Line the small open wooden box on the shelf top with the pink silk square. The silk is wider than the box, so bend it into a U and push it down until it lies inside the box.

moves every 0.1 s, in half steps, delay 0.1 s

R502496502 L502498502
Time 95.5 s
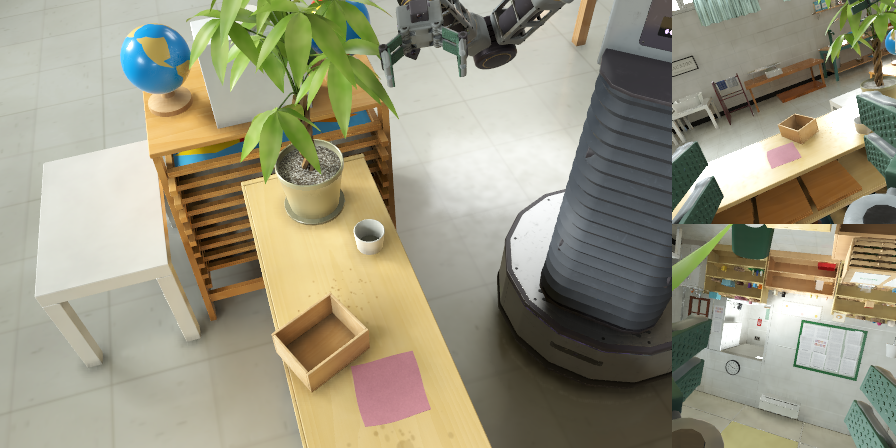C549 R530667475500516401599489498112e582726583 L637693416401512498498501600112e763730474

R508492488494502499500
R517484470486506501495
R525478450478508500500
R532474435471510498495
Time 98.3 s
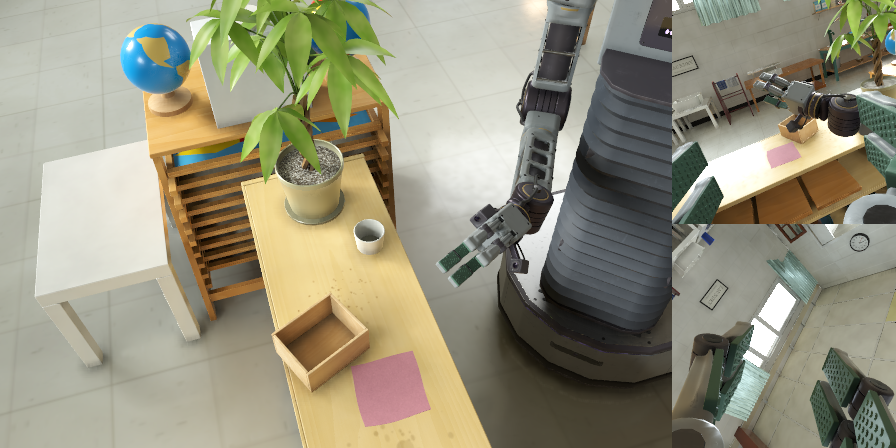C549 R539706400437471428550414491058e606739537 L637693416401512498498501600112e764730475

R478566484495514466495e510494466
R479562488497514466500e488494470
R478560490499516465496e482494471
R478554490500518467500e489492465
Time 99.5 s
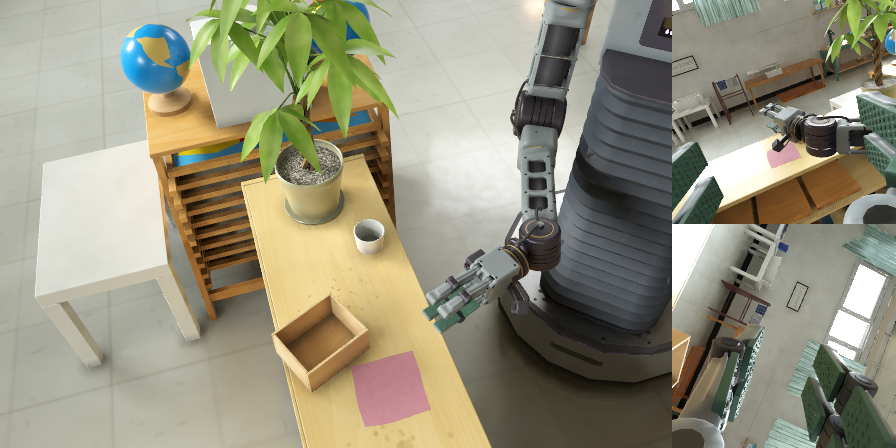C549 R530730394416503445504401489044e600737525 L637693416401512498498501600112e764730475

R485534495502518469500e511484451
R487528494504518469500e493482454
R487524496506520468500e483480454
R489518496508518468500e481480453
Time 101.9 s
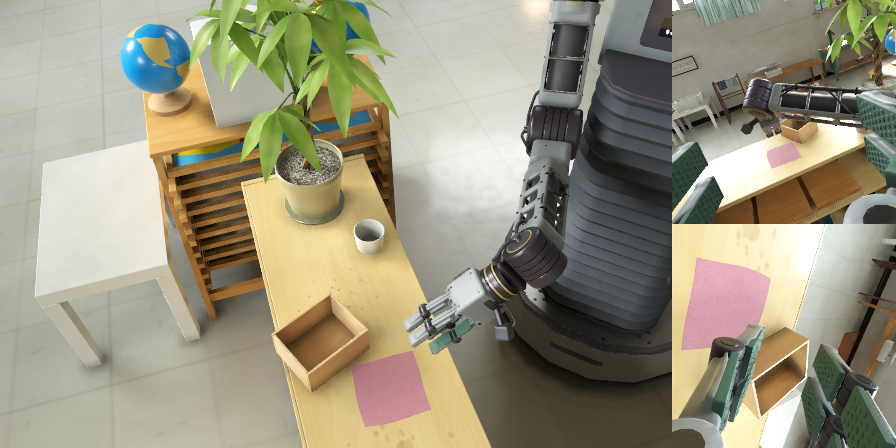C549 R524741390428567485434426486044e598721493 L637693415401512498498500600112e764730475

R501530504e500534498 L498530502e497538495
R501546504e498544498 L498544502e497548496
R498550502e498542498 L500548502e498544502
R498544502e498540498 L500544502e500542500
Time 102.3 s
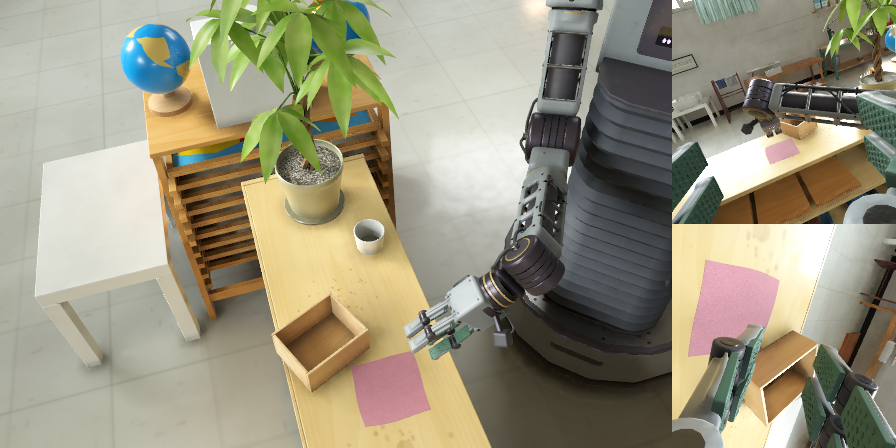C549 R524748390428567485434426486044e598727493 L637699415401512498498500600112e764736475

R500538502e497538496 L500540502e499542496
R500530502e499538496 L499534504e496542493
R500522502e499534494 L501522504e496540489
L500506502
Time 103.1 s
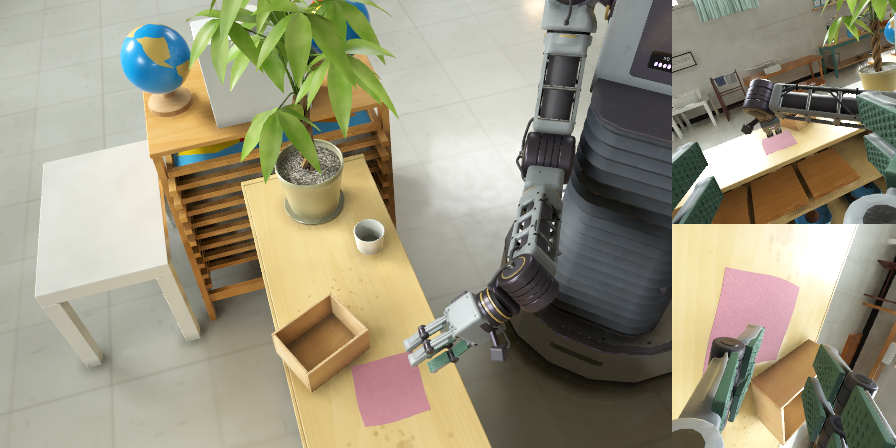C549 R524758390428567484434426486044e598738493 L638710415401512498498501600112e764747474

R485516499
R471532498
R460544496
R460546496
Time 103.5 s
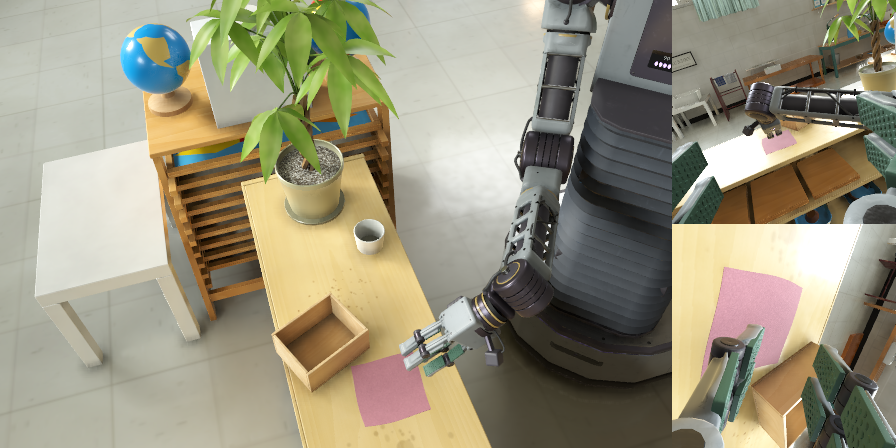C549 R521762390428567485434426486044e597738493 L638710415401512498498500600112e764747474

R467544496
R477538498
R486530501
R492522502
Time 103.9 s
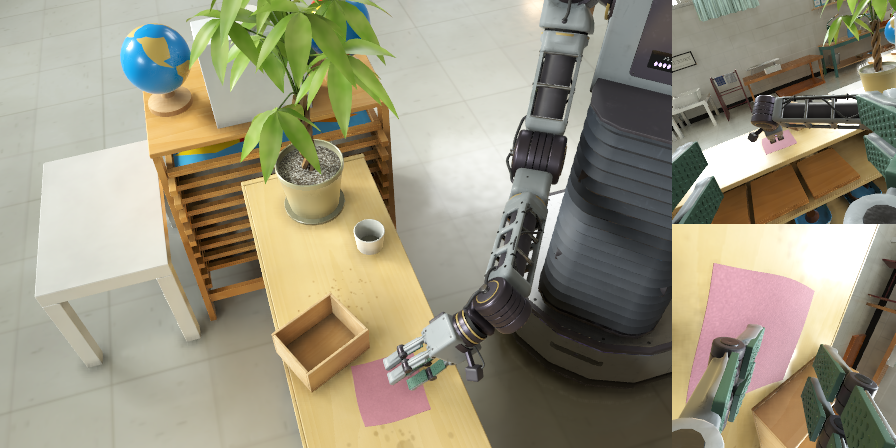C549 R514772388428567485434426486044e593736491 L637710415401512498498500600112e764747474

R496518501
R500518502500500502500
R518508507
R539506513498498502500
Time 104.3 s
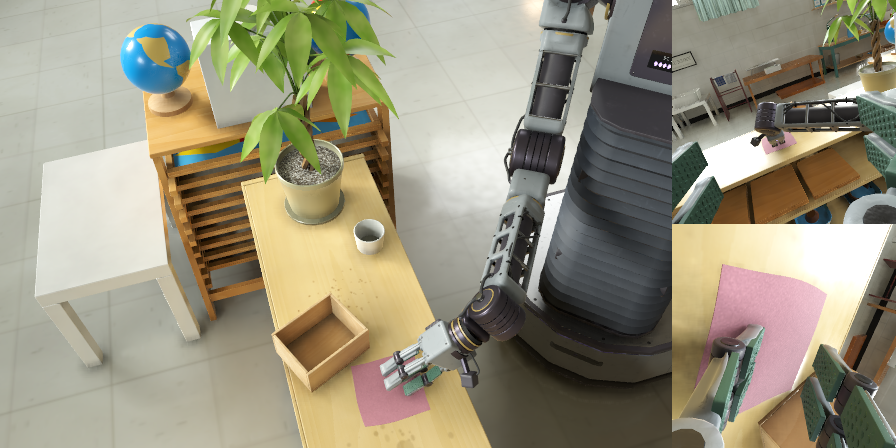C549 R513776388427567485435425486044e592735491 L638710415401512498498501600112e764747475

R552504514498496502500
R554502516499498504500e520526529
R554502516499498504500e510524531
R556502517501496504500e512522530
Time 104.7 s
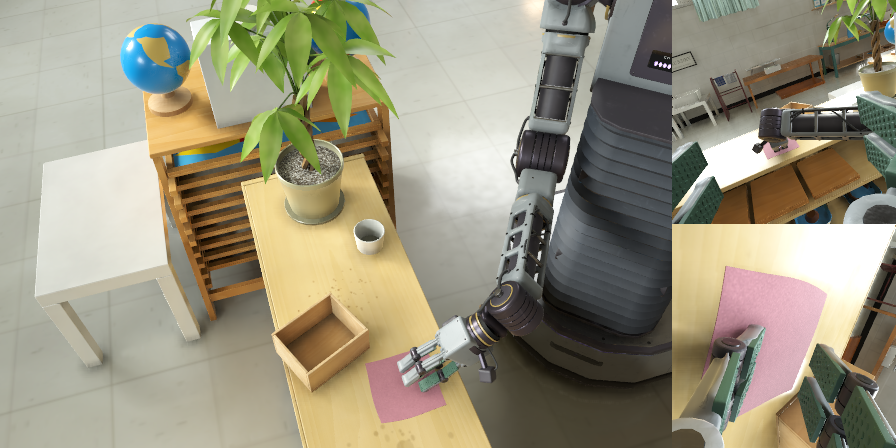C549 R522777390426565483437424486043e596741496 L638710415401512498498500600112e764747474

R554502518501498504500e518520527
R554500516498498502500e511516524
R545502513500498502500e498512523
R535502511500498502500e497508515
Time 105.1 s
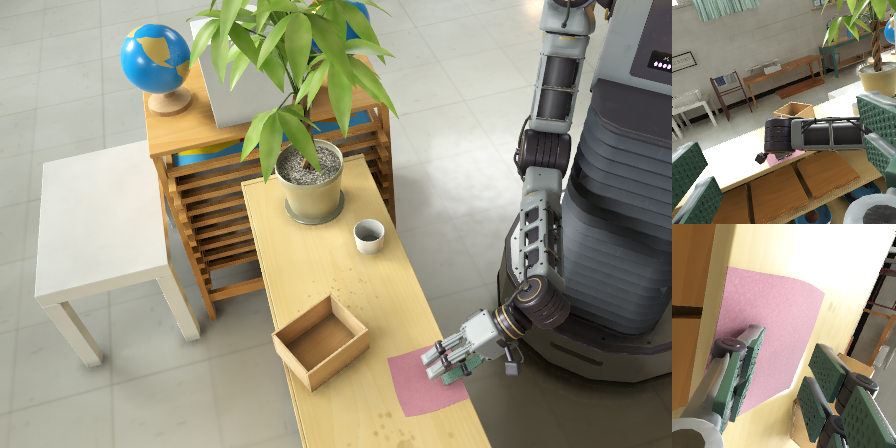C549 R534777393424562481440422485043e599745503 L638710415401512498498500600112e764747474

R520502508
hold
hold
hold
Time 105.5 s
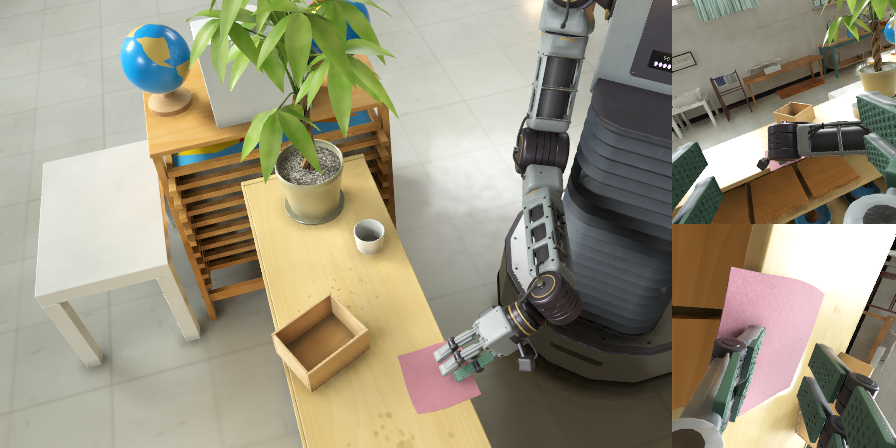C549 R538777395423561480441421485043e599747506 L638710415401512498498500600112e764747474

R496500501
R496498501
R507482505500500502500
R524466509499500504500
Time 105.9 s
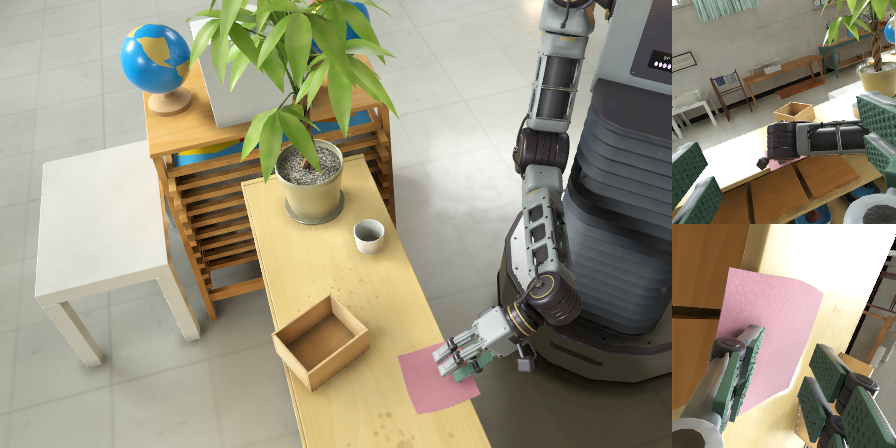C549 R538777394423561480441421484044e599746505 L638710415401512498498500600112e764747474

R545474513498500509500e503508518
R556494515496500513500e496510523
R550520515497500515500e496510521
R535534511495500515500e493506514
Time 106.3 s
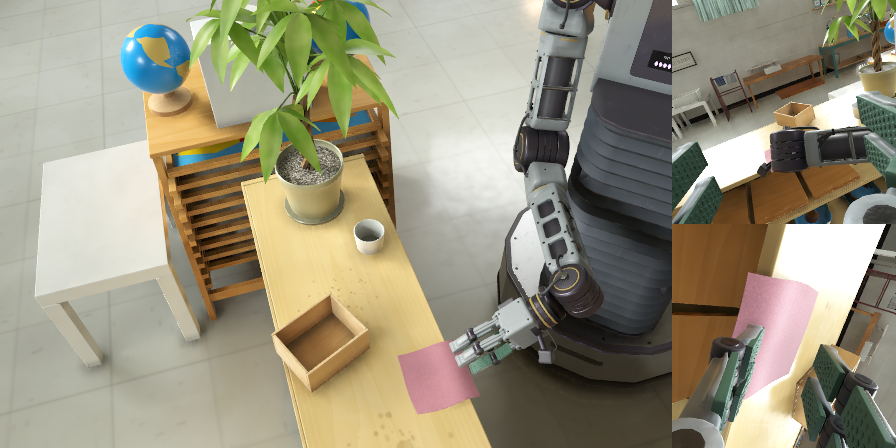C549 R548774397419555479447417486044e599748509 L638710415401512498498501600112e764747474

R511542506496500513500e489500506
R492540500498500511500
R477522496
R470500494
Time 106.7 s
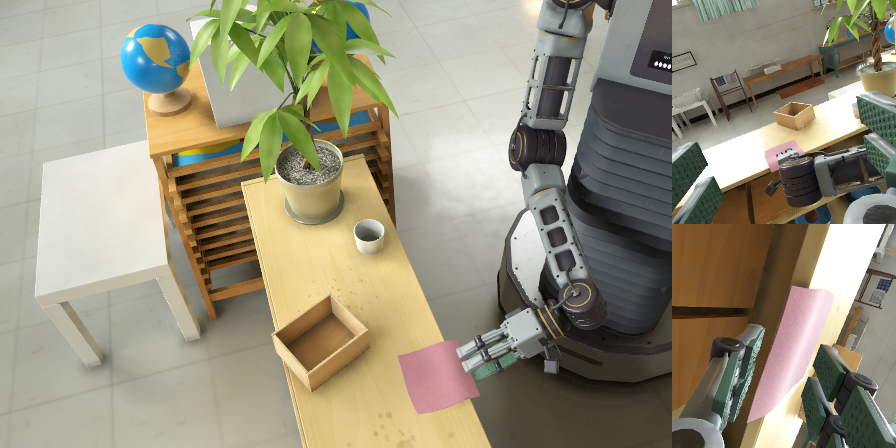C549 R549782397414547478455412487044e598749511 L637710415401512498498500600112e764747474

R479492496
hold
hold
R500496502498500500460
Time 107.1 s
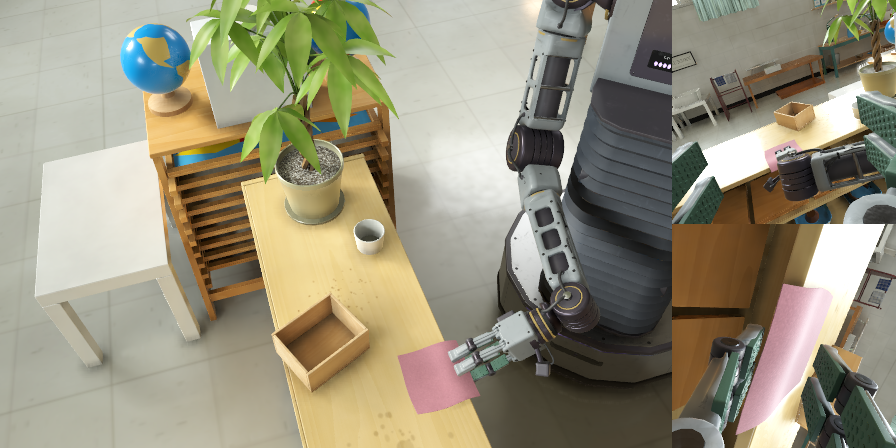C549 R546782396415547478455412488044e596748510 L637710415401512498498500600112e764747474

R500496502498500500460
R498496502500500500460
hold
hold
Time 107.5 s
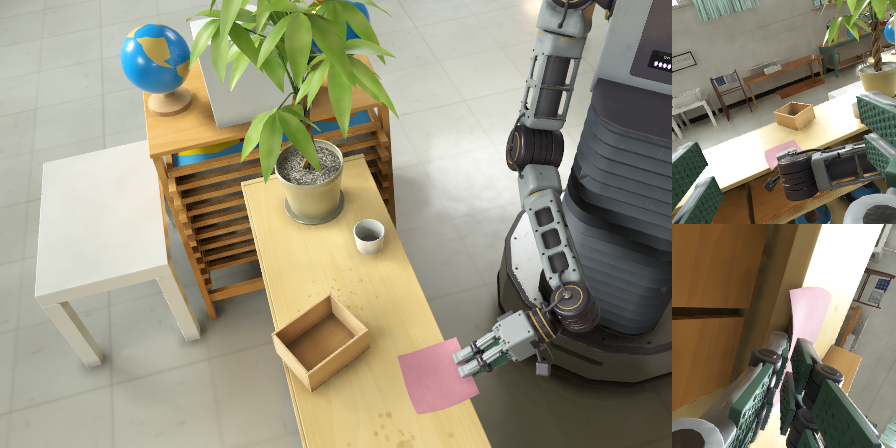C549 R546782396414547478455412488002e596748510 L638710415401512498498500600112e764747474

hold
hold
hold
R496472503500496498500
R491444506501492496500
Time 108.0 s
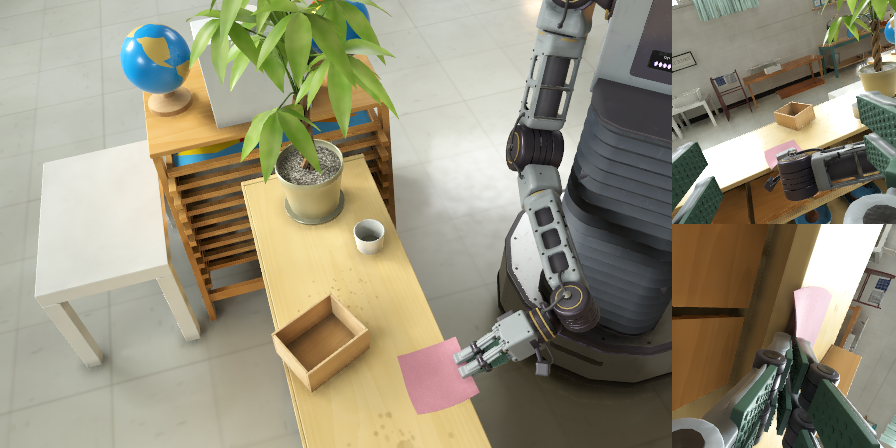C549 R546781396415547477455412488002e596748510 L638710415401512498498500600112e764747474

R486422511503488493500
R480414514505486493500
R471416520505484493500
R459424529504484491500
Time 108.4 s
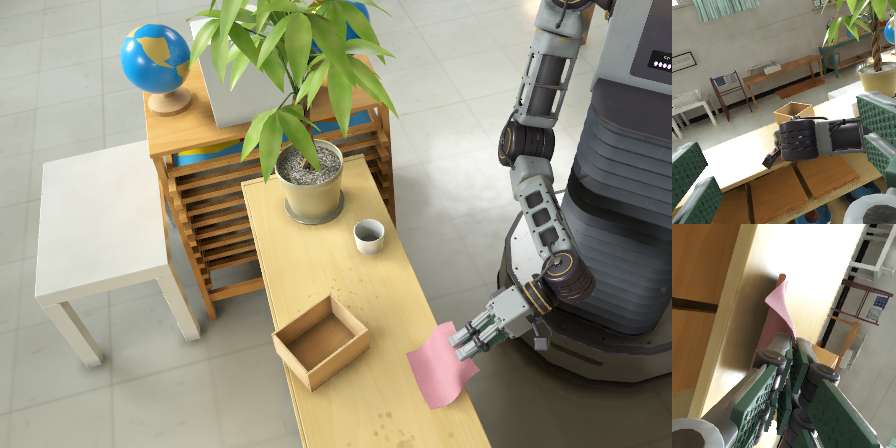C549 R542765398420552471452414481002e593749515 L638710415401512498498501600112e764747474

R441440540504484491500
R428460549504484491500
R419478555504484491500
R417486555504484491500
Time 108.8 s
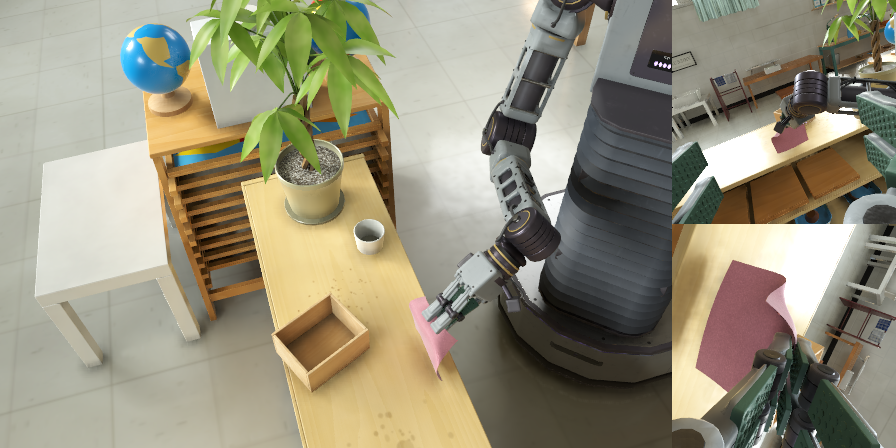C549 R529754407428558463449419472002e584750523 L637710415401512498498500600112e764747474

R416490557505484493500
R417492557505484493500
R421490554505484493500
R425492552504486491500
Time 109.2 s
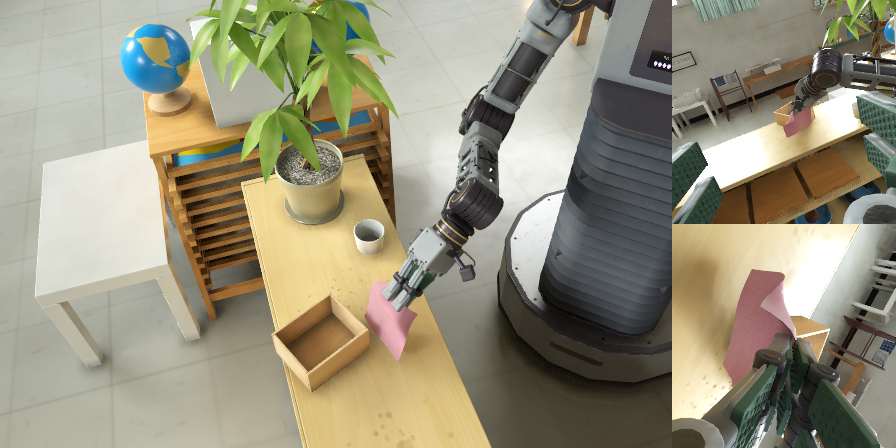C549 R511753419436563457448423463002e574748535 L637710415401512498498501600112e764747474

R439492543503490493500 L500498502
R456492533501492496500
R477494519
hold
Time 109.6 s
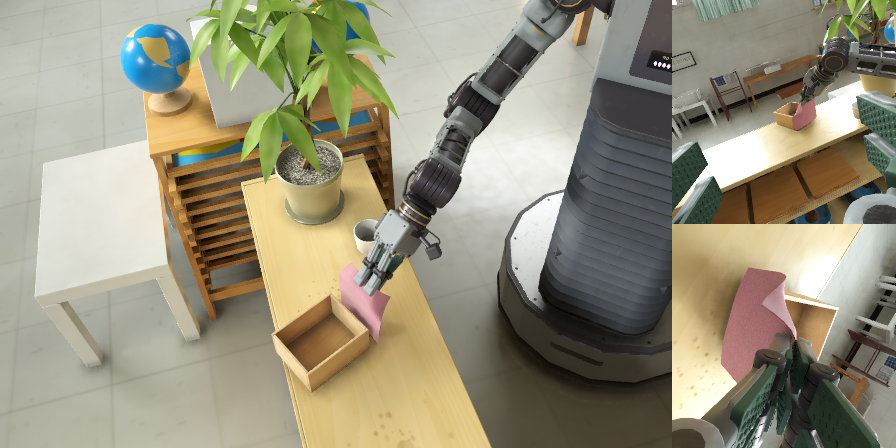C549 R499752427442567453448425458002e566745544 L637710416401512498498501600112e764747474

hold
hold
hold
hold
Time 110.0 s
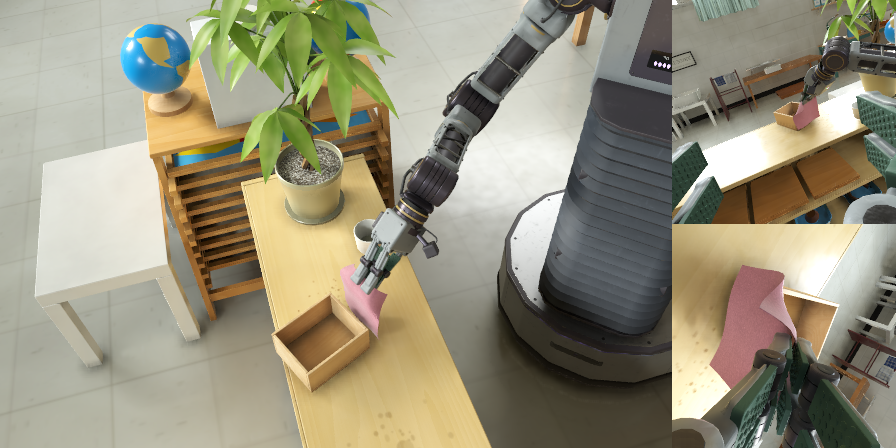C549 R499752428442567453448425458002e566744544 L637710415401512498498501600112e764747474

R504498499
hold
hold
hold
